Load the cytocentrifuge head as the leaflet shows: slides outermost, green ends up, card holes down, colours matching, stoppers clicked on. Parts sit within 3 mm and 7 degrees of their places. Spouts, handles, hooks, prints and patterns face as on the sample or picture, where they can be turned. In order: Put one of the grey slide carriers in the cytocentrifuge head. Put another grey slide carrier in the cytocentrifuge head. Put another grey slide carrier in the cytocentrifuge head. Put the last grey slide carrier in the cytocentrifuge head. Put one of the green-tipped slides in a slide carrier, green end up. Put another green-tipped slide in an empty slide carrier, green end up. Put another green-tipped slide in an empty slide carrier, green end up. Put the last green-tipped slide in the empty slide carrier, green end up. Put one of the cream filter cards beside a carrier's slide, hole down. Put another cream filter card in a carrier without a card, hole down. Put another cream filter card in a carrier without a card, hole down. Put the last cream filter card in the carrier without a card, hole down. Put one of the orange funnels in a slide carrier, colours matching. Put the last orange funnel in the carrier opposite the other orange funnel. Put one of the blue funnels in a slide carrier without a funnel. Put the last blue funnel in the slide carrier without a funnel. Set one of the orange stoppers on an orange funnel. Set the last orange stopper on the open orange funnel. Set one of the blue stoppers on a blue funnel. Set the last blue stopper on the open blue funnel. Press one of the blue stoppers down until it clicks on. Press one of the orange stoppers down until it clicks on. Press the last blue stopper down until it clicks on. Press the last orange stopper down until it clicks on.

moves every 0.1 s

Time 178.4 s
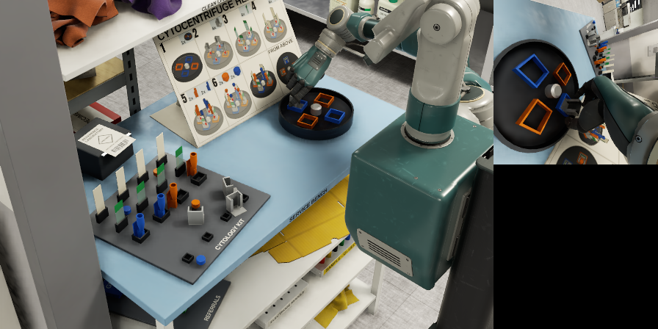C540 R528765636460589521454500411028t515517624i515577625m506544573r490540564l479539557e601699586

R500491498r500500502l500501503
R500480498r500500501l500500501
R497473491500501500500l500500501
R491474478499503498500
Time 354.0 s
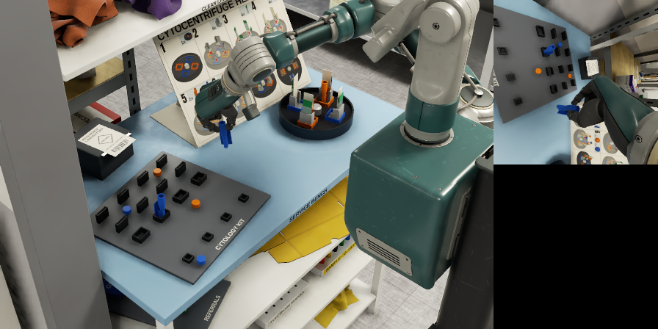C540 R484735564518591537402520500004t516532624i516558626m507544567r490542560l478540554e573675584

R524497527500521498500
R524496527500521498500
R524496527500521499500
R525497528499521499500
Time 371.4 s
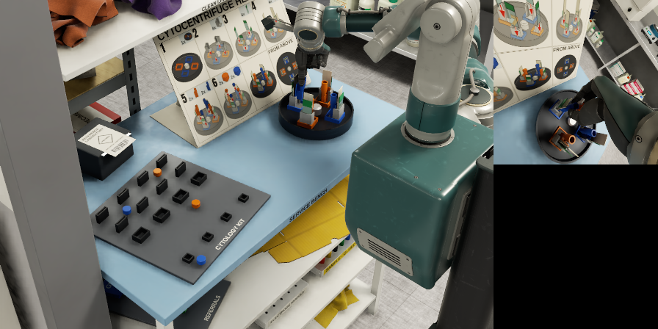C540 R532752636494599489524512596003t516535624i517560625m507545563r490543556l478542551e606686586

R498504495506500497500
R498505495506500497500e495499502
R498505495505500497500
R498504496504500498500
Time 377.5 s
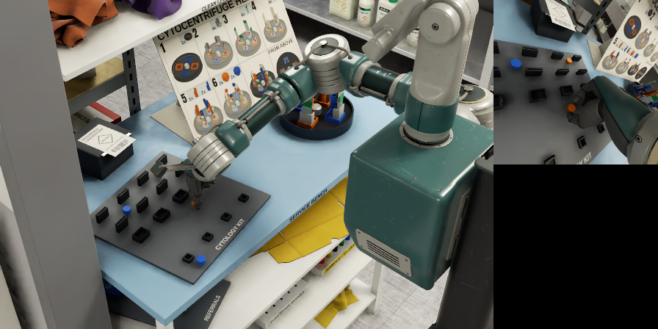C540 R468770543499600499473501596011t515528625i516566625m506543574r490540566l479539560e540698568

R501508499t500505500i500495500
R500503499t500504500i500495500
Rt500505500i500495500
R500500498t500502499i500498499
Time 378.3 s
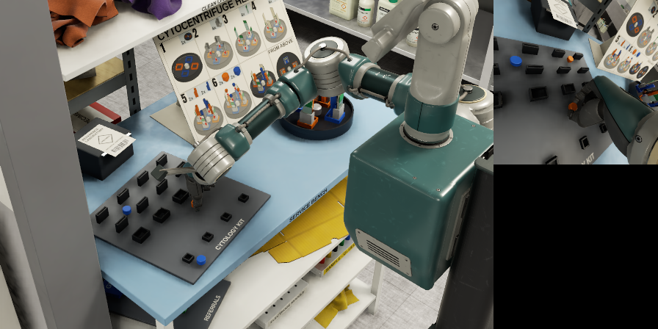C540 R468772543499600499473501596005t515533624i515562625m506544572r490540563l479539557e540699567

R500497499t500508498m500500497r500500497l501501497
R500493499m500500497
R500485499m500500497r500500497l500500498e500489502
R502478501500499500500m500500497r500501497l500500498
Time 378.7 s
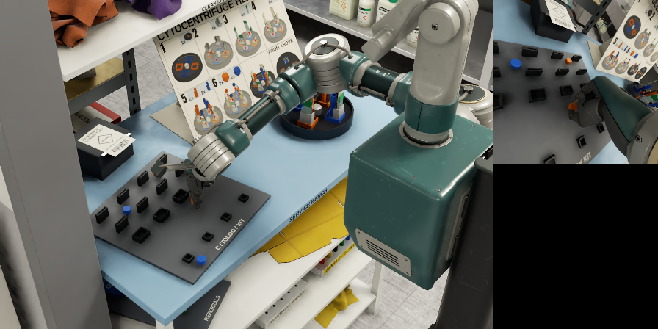C540 R468768543498600499472501596005t515533624i515562625m507544568r490540560l479540554e540698568

R510476510500496500500
R520477521500493500500m500500497r500501498l500501498
R530480533500490500500e543480529
R535481539500488500500m500500497r500501498
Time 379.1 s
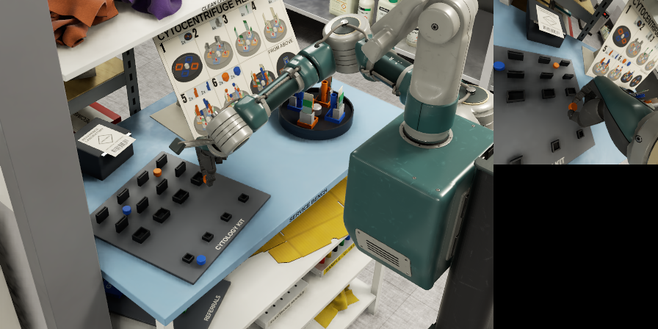C540 R477760553499600499462501593005t515533624i515562625m507544565r490541557l479541552e550690576

R537483542500487500500
R538484542500487500500m500501498r499501499l500501499
R538484542501487500500
R538485542501487500500e567487512
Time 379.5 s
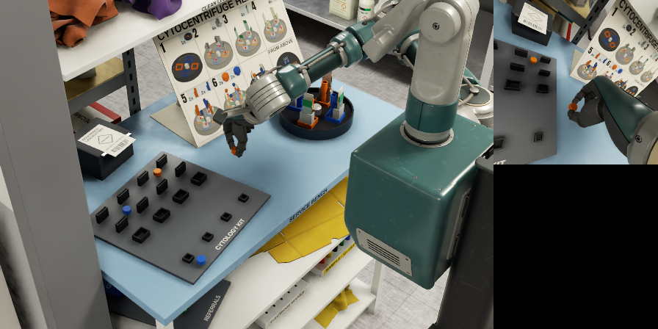C540 R492753570499600499446500584006t515533624i515562625m507545562r490542556l478541551e576685585

R537485542500487500500e565486506
R538485542500487500500e565490501
R538484542500487500500
R539485542500487500500
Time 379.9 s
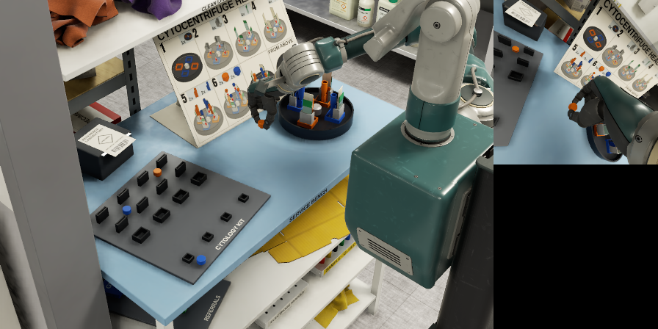C540 R507747587499600498432501573006t515533624i515562625m507545562r490542556l478542551e602681586

R539486542500487499500
R538485542500487500500
R538486542501487500500
R539490542501487500500
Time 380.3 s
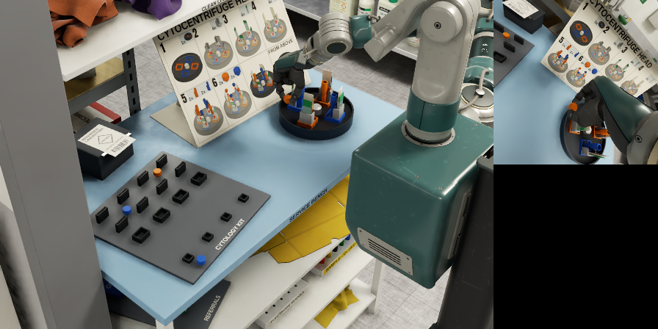C540 R523742605499600498420501560006t515533624i515562625m507545562r490542556l478542551e623681581

R538497541500487500500
R535504538500488500500
R525514527501491500500
R514519514501494499500
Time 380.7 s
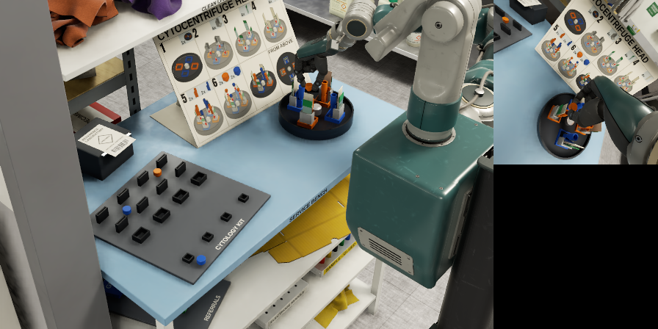C540 R535745618499600497412500548006t515533624i515562625m507545562r490542556l478542551e632684577

R505517504
R502511500
R500505498
R500503498
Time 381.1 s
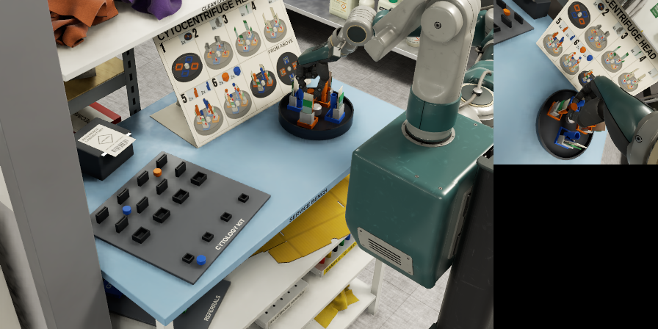C540 R536749619500600498412501547006t515533624i515562625m507545562r490542556l478542551e632685577

R500501498
hold
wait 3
R500500498500500501500
R501503498500501502500
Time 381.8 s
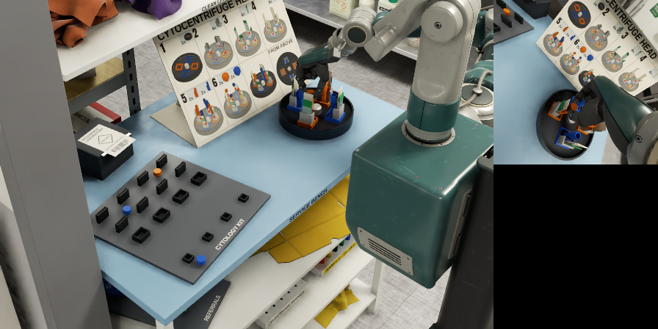C540 R536750619499600497412501547006t515533624i515562625m507545562r490542556l478542551e632685577

R502505498499502502500
R502505499
R500504499
R499504498
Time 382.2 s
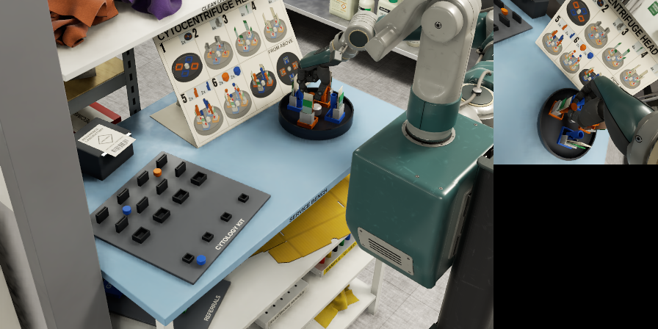C540 R536752619498600497412500548006t515533624i515562625m507545562r490542556l478542551e632685577

R500503498
hold
hold
hold
Rt500507498i501493498r500501499
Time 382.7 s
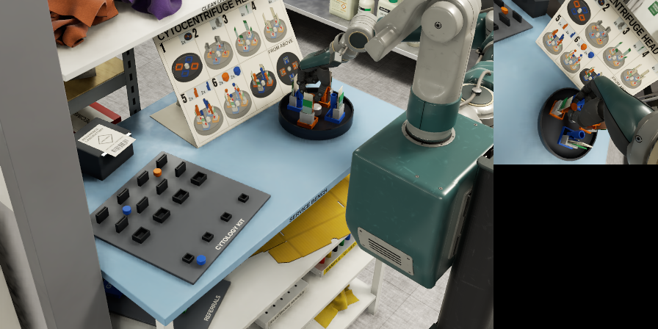C540 R536753619498600497412500548006t515532624i515562625m507545562r490543556l478542551e632685577

Rt500503499i500497499r500501500
Rt500499500i500501500r500499500
Rt500499500i500501500r500499500
Rt500498500i500502500
Rt500498500i500502500
Rt500495500i500504500m500500501r500500501l500500501
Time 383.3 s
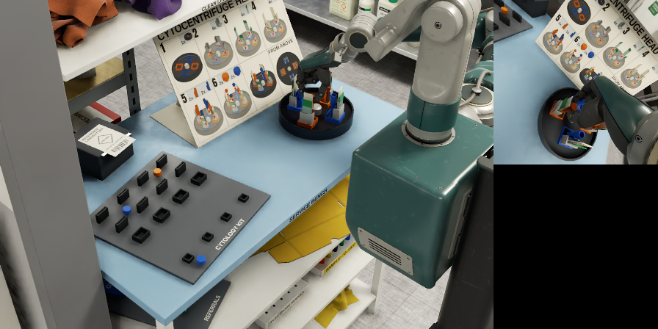C540 R536753619498600497412500548010t515530624i515565625m507545562r490542556l478542551e632685577

Rt500494500i500505500m500500502r500499504
Rm500499506r500499503l501498505
Rm500500506r500499506l500499503
Ri500501500m500500506l501498504
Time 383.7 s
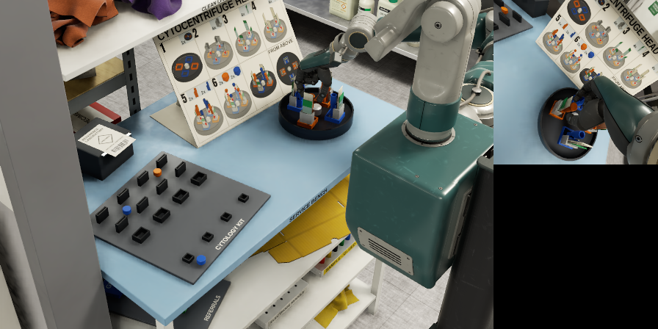C540 R536753619498600497412500548017t515524624i515569625m507544569r490540562l478540555e632685577

R499498498m500500502r500499503l501498503
R499496498m500500502r500500502l501499503
R500487498m499500502r500500502
R500476498
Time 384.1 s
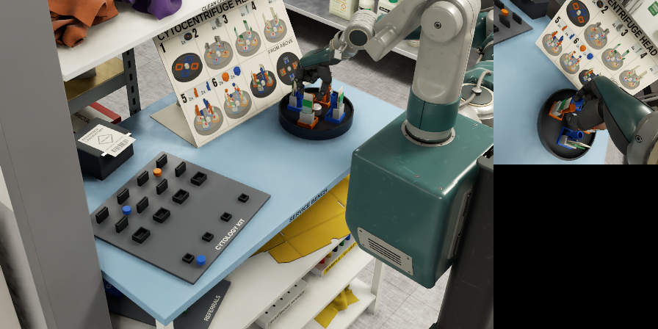C540 R536750619498600497412500548018t515524624i515570625m506544571r490540565l479539558e632685577

R489472492m500500502r500500502l500500501
R473476485m500500502
R459488477e472489512
R451498474e463487515
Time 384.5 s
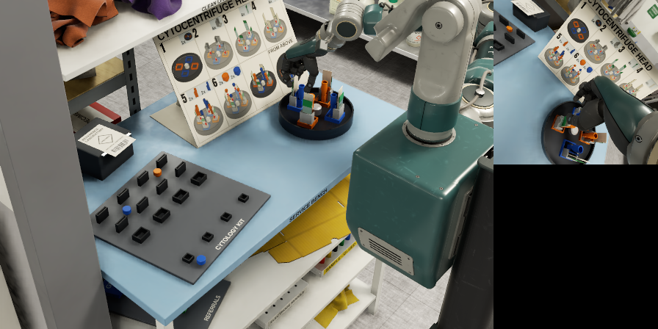C540 R525743613498600497412500548018t515524624i515570625m506544573r490540566l479539559e628683579

R448505471m500500501
R448509470501500500500
R449511471
R450513471
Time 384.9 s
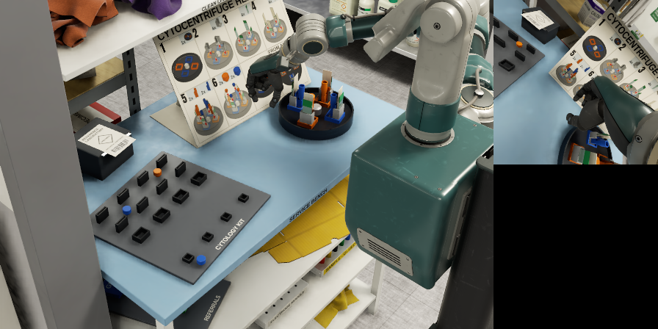C540 R504746602498600497412500548018t515524624i515570625m506544574r490540566l479539559e610680585

R450512471500500500500e450501506
R449512470e447501504
R449511471e445502500
R449512471
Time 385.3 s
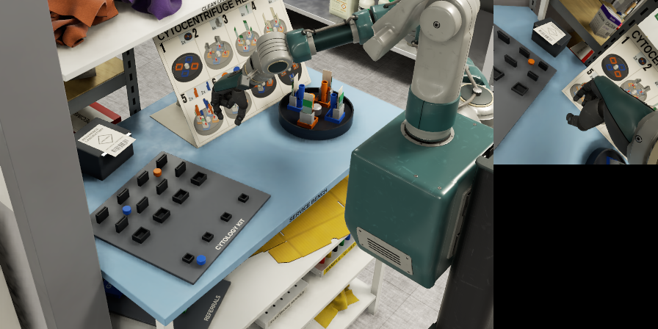C540 R486751593499600497412500548018t515524624i515570625m506544574r490540566l479539559e589680587

R450513471
R450510471500500500500
R450513471
R450513472501500500500e446510483
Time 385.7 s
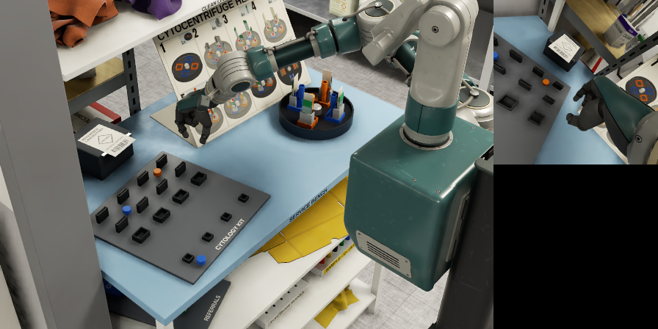C540 R463757580500600497412501548018t515524624i515570625m506544574r490540566l479539559e568685583

R451515472
R454515473
R463517478
R474515484
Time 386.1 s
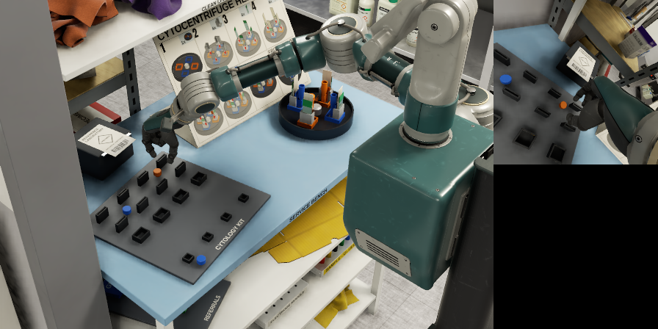C540 R446763571500600498412501548018t515524624i515570625m506544574r490540566l479539559e549690575

R486512491
R495509496500500500500
R500506499
R501504499e497500498
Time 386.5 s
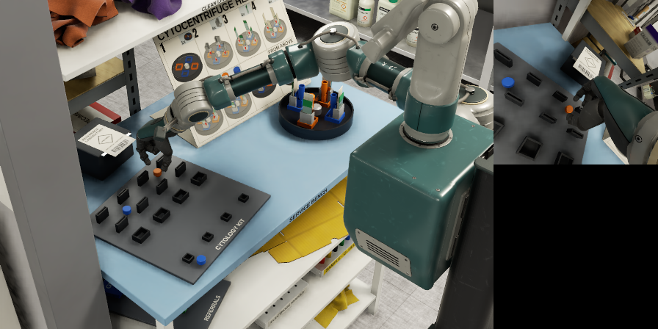C540 R444767570500600498412501548018t515524624i515570625m506544574r490540566l479539559e545693572

hold
hold
hold
R501506499501501500500t500501500i499498500
R501511499t500505500i499495500
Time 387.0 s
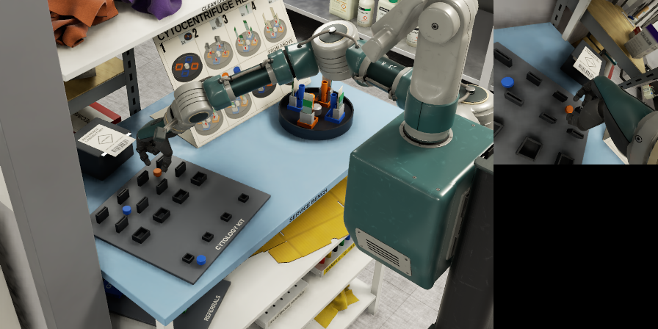C540 R444768570500600498412501548017t515524624i515570625m506544574r490540566l479539559e544692572

R501512498i500495500
R500507499t500504500i500494500
R500504498t500504500i501494500
Ri501494500
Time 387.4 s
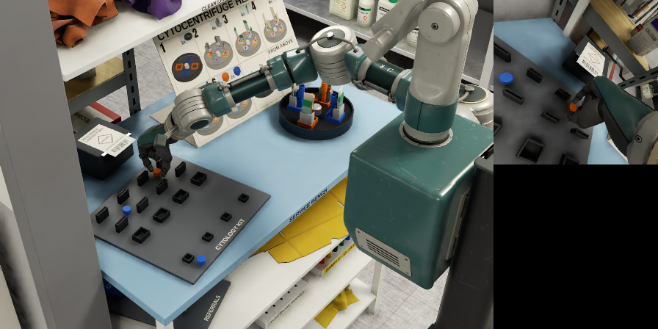C540 R444772570500600498413501549008t515530624i515563626m506544574r490540566l479539559e544695571

Rt500504500i501494500
Rt500502499i500497499r500500499
Rt501506498i501493497m500500498r500501498l500501499
R501498499t501508498i501492497m500500497r500500497l501500497
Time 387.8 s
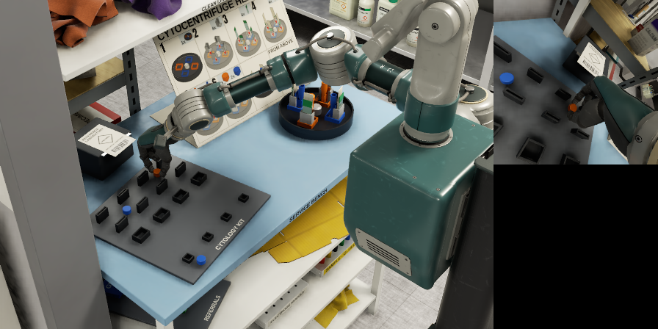C540 R444772570500600498413501549007t515530624i516560625m506544574r490540565l478539559e544695571

R501495499t501509498i501492498m500500497r500500497l501501497
R500489499m500500497r500500497
R500482499m500500497r500500497l501501498
R506477503m500500497r500500497l500500498
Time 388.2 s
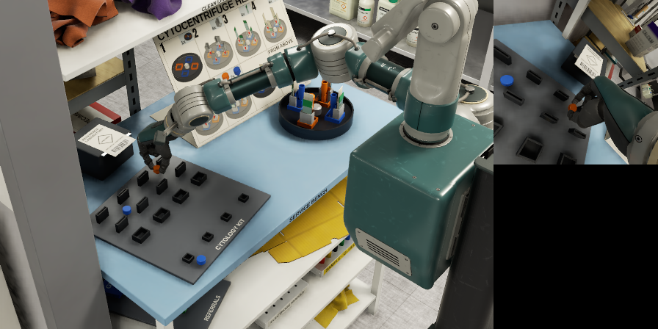C540 R444768570500600498413501549006t515531624i516560626m506544570r490540562l479540556e544693572

R518477511
R531481519m500500497r500501497l500500498e530486519
R540484526500499500500
R545487529e543488521
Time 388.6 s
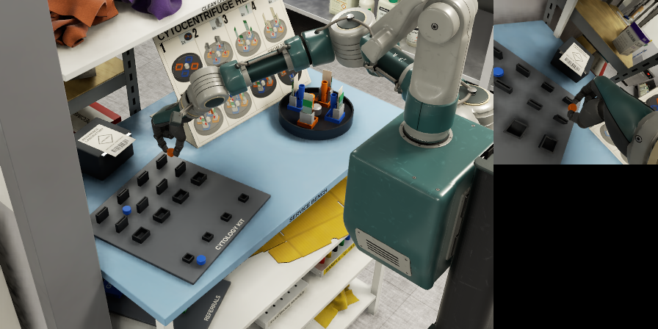C540 R455760577500600499413500549006t515531624i516560626m506545567r490541558l479540553e556687579

R546488530m500500497r500501498l500501498e547490519
R547489530
R547489530
R547490530m500501498r499501499l500501499e546493509
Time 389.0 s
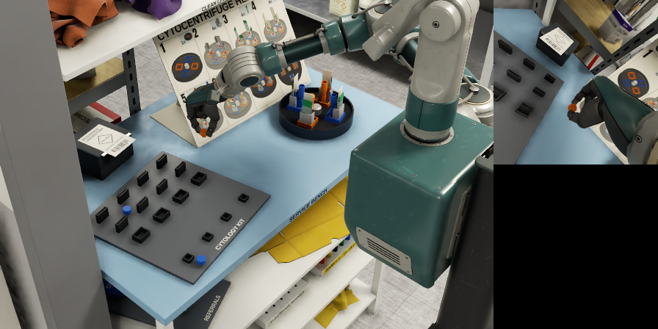C540 R473756590500600498412500548006t515531624i516560626m506545564r490542557l478541551e575684585

R546489530e545491506
R546489530500499499500
R546489530
R547490530
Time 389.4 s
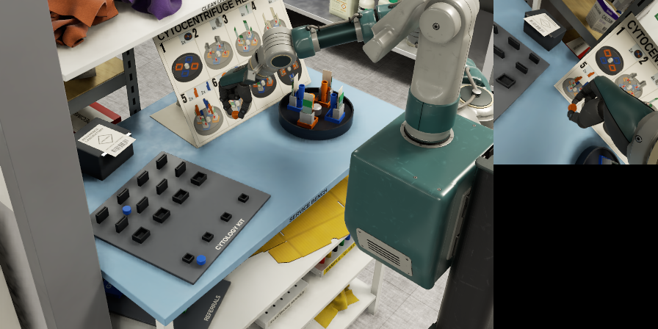C540 R492752602500600498412501547007t515531624i516560626m507546562r490542556l478542551e594681587

R547490530
R547489530e540499495
R546489530e538497493
R546489530500499500500
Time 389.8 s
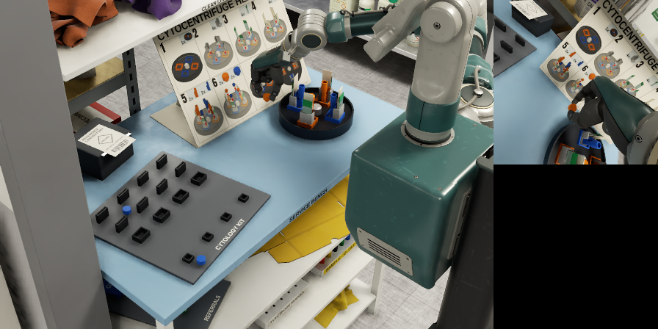C540 R511748615500600498412501547007t515531624i516560626m507546562r490542556l478542551e611681585

R547490529
R547490530
R548492530
R546495529
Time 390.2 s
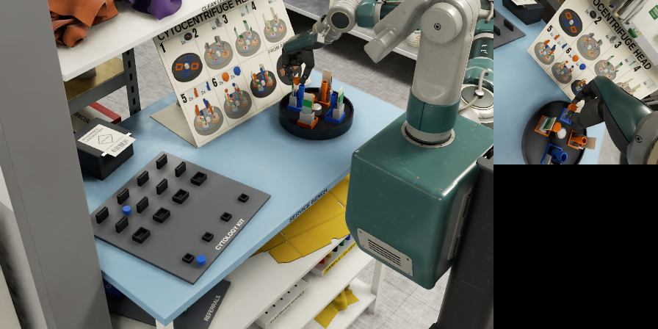C540 R529744627500600498412501547007t515531624i516560626m507546562r490542556l478542551e624683581

R545499528
R538504524
R527511517
R514514508
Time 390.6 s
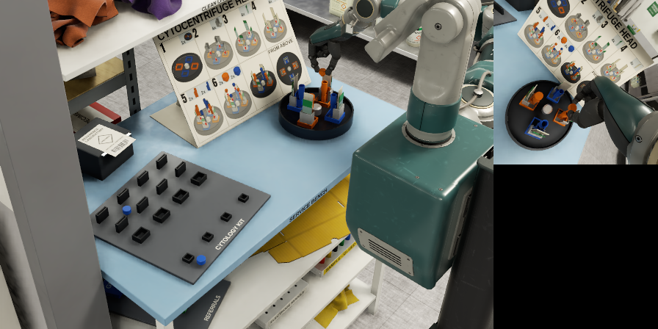C540 R544745637500600498411501547007t515531624i516560626m507546562r490542556l478542551e630685578

R505511502e498500500
R500507499e496499501
R500503498e497499501
R500501498
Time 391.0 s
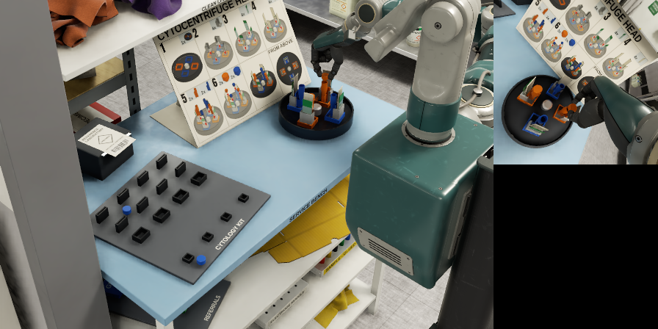C540 R546750639500600498411501546007t515531624i516560626m507546562r490542556l478542551e630685578

hold
R500500498
hold
hold
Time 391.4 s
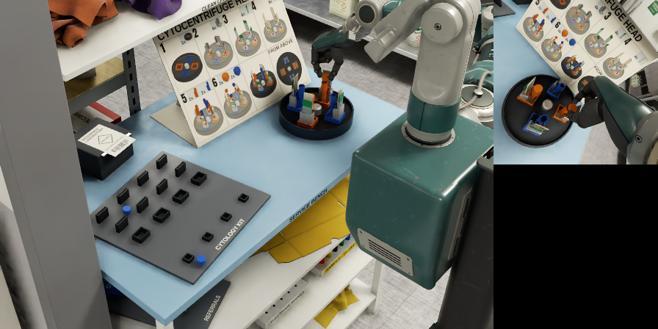C540 R546750638500600498411501547007t515531624i516560626m507546562r490542556l478542551e630685578

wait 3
R500498498
hold
hold
R500499498
hold
hold
R500500498
R500502498500500501500
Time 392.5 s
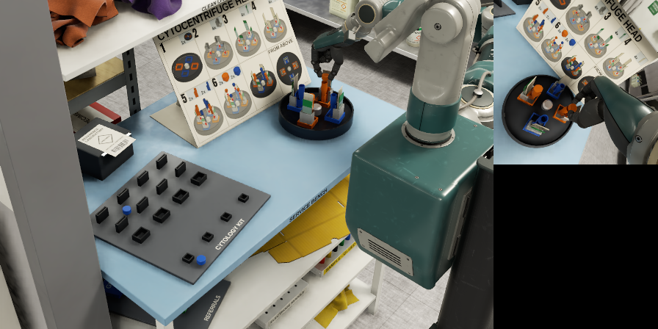C540 R546750638500600498411501547007t515531624i516560626m507546562r490542556l478542551e630685578

R500504499
R500504499
R499503499
R500503498
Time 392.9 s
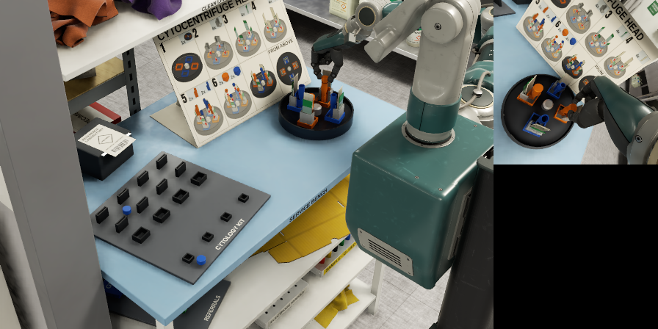C540 R546752639499600498411500547007t515531624i516560626m507546562r490542556l478542551e630685578

R500503498
hold
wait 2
Rt501504499i501496499
Rt501500500i500499500
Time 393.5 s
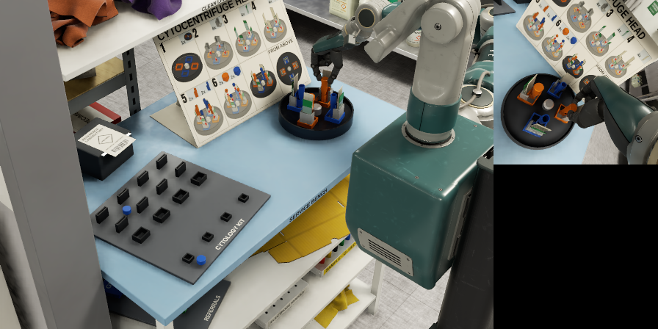C540 R546752638499600498411500547007t515531624i516560626m507546562r490542556l478542551e630685578

Rt500499500i500501500
Rt500498500i500502500
Rt500498500i500502500
Rt500497500i500503500
Rt500494500i499508500m500499504r500500503l500499503
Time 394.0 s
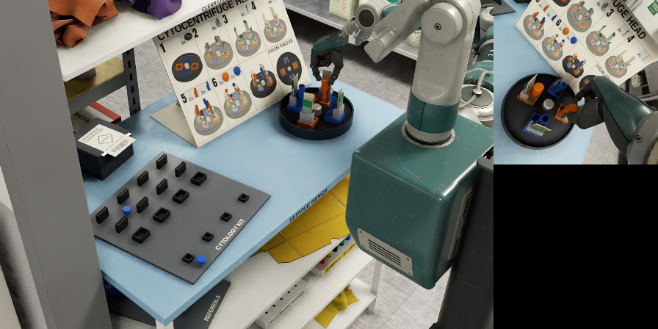C540 R546753639499600498411500547011t515528624i516563626m507546562r490542556l478542551e630685578

Rt499496500m500500505r500499504
Rt500498500m500499504r501497504l501498506
Rm500499506r500499505l501499503
Rm500500504r500500504
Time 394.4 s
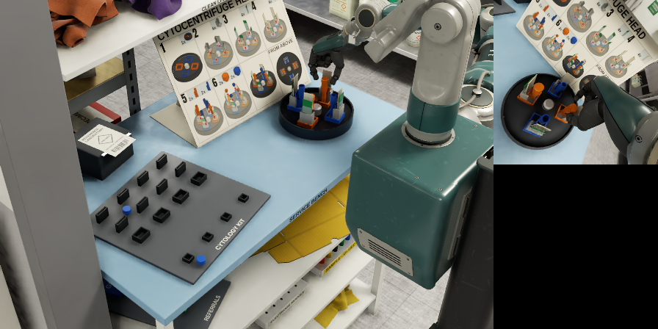C540 R546753638499600498411500547018t515524624i515570626m507544568r490540561l478540556e630685578

Rm500501504r500501503l500500502
R500498498m500500502r500500502
R500496498m500500502r500500502
R500490498l500500502
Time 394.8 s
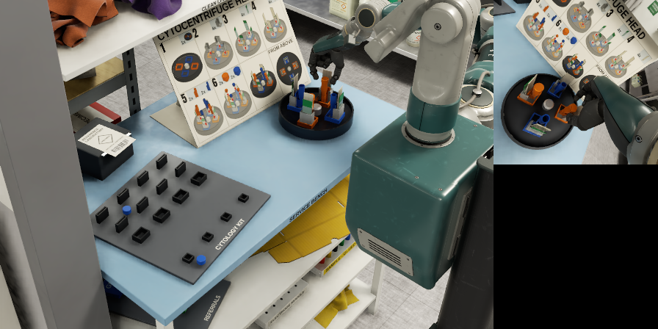C540 R546752638499600498411500547018t515524624i515570626m507544572r490541565l478540558e630685578

R500479498m500500502r500500501
R494472493l501500501
R482471483
R470479472m499499501
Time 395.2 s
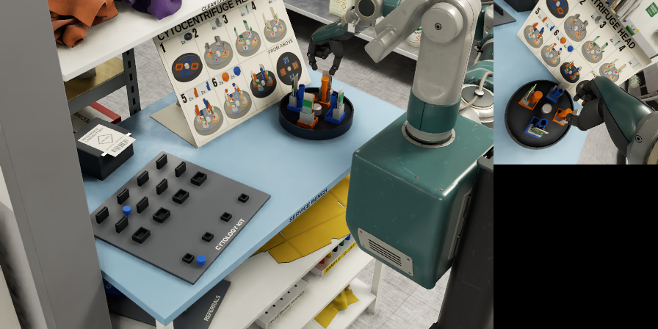C540 R543743636499600498412500547018t515524624i515570626m507544574r490541566l479540559e631684578

R460489465
R456499461e481493508
R455505460
R455507460
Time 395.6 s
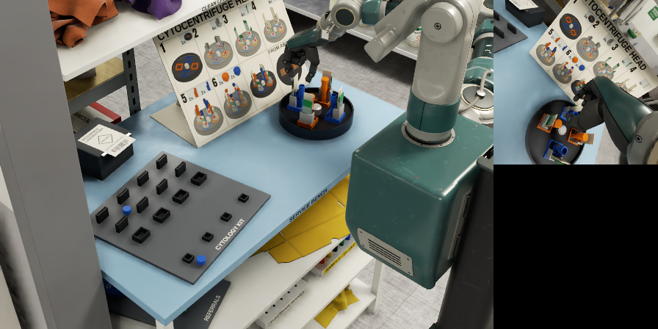C540 R526741622499600498411500547018t515524624i515570626m506543575r490541566l479540559e624681581

R456509459500501500500
R455509459
R456508459e464497509
R455509459e461497508
